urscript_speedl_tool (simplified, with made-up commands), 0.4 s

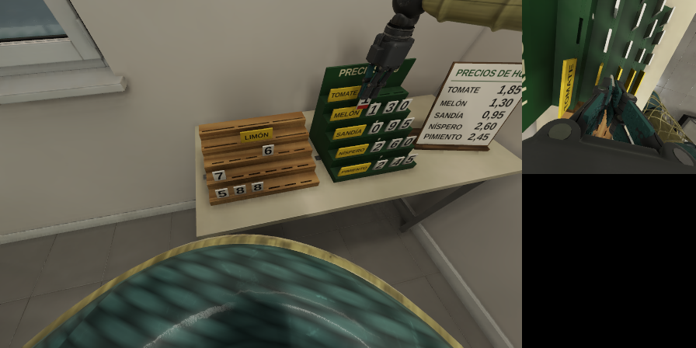R 339 329 571, -1 100 -1, 21 -1 -98, 4. Base. Head 18 53. Camera 601, 0 80 60, 100 0 0

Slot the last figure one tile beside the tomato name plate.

speedl(in_tool([0.142, -0.145, -0.044, 0.00, 0.00, 0.00]), a=5)
rq_move(255)
set_base([0.000, 0.000, 0.000])
set_head([0.00, 0.00])
